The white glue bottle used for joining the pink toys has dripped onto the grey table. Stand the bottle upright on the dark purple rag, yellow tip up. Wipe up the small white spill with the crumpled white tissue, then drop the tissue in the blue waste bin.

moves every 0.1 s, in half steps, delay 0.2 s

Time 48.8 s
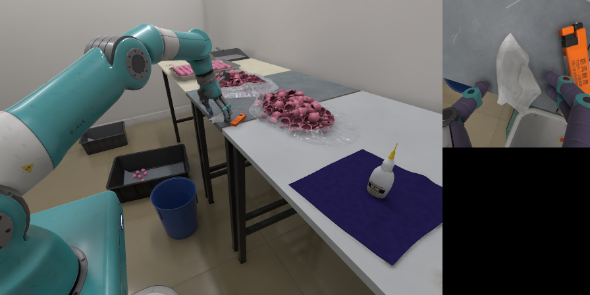C533 R494578419520597516571496430056t500465622i510534623m490537623e454519350

R500508500497502499500i500489498m500485498
Rt500505500i500493499m500488499
Rt500498502i500499501m500493501
R499506503500500500500t500494502i500503501m500496501
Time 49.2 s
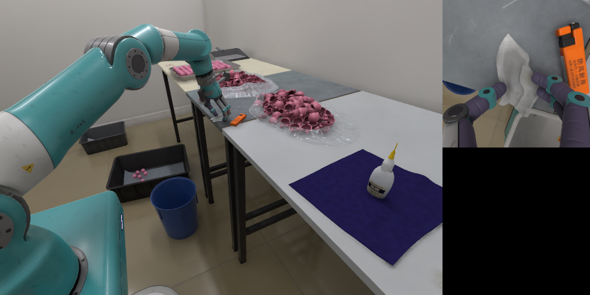C533 R494578418522597514571494429026t500484619i510521621m490528621e454519351

Rt500493502i500504501m500497501
R499508503500500500500t500493502i500504501m500498501
R499508503498500501500t500496502i500500501m500497501
Rm500496501
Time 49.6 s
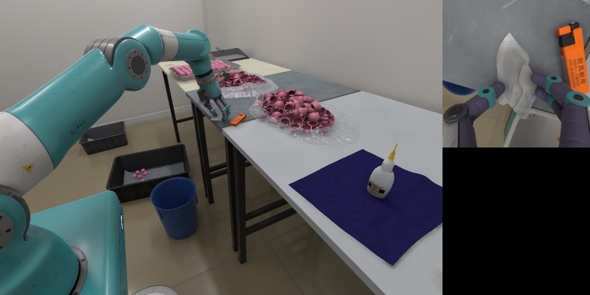C533 R494578418523596514571493429031t500480620i510524622m490527622e454519351

R499508503499500498500t500499502i500496501
R499510503i500497500m500495500
R499510503497502499500t500501501i500495500
Rm500495500
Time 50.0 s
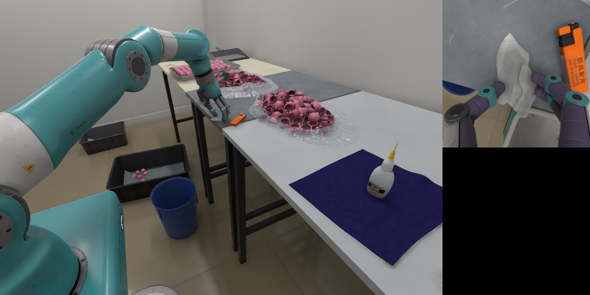C533 R494578418524596513571492430029t500481621i510522624m490527623e453520351

R500510500497500497500t500502501i500494500m500491500
R502510499497500497500i500496500m500495500
R500512500497502497500t500502501i500495500m500492500
R502512499494502496500t500503501
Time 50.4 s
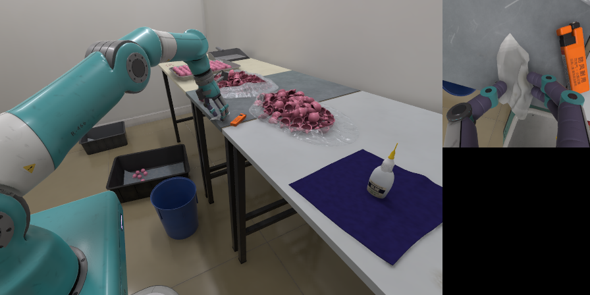C533 R493578419525596512570491429021t500483621i510517623m490520623e453521352

R502512499493502494500i500495500m500495500
R504512498t500503501m500495500
R505512498495502498500t500503501i500494500m500495500
R505514498495500498500t500504501i500494500m500495500
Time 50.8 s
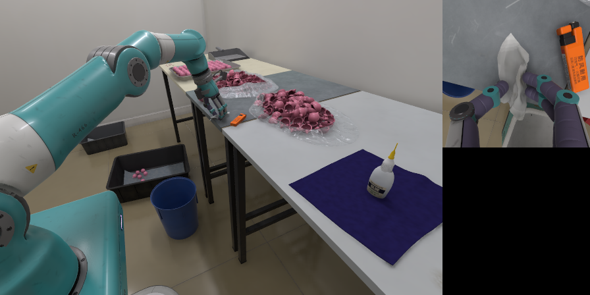C533 R493577419527596510569488429015t500485622i510512623m490515623e452523353

R505514498t500504500i500494500m500495500
Rt500504500i500494500m500495500
Rt500505500i500494500m500494500
R504514498i500494499m500494499
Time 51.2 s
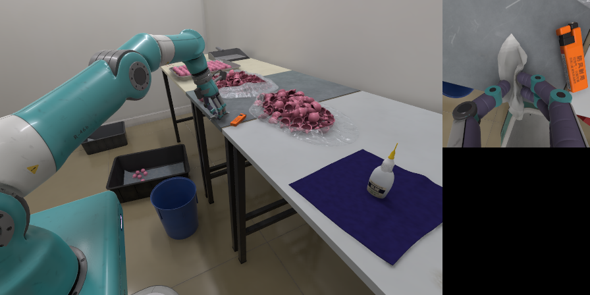C533 R493577419528596509569487429007t500487622i510506624m490510623e452525353

Rt500504501i500494500m500494500
Rt500504500
R502512499t500505500i500497500m500495500
Rt500506500m500494500
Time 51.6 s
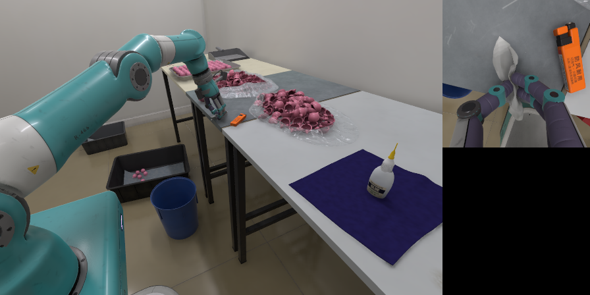C533 R494577418528596508569486429000t500491622i510501624m490506624e452525353

R501514502m500494500
Rt500507499m500494499
Rt500504498i500495497m500496498
Rt500510495i500490495m500492496
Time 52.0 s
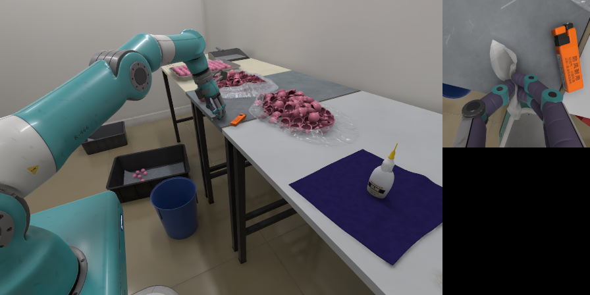C533 R494577418528596508569485429000t500493624i510503625m490504624e452525353

Rt500516491i500485492m500487494
R499514503t500519490i500483491m500484493
Rt500518490
hold
